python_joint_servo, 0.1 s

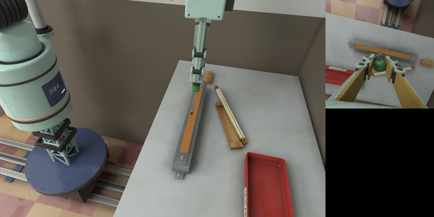R joints 8 30 102 0 48 -12, 765 -103 249, 0 0 -100, -8 100 0, 32. Torso joints 147. Camera 815 -641 600, -20 70 -68, 96 27 -1
arm.servo_j([0.137, 0.520, 1.780, -0.005, 0.843, -0.214])
arm.gripper.move(0.032)
torso.move(0.147)

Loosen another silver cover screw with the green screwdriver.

arm.servo_j([0.111, 0.518, 1.783, 0.006, 0.846, 0.128])
arm.gripper.move(0.000)
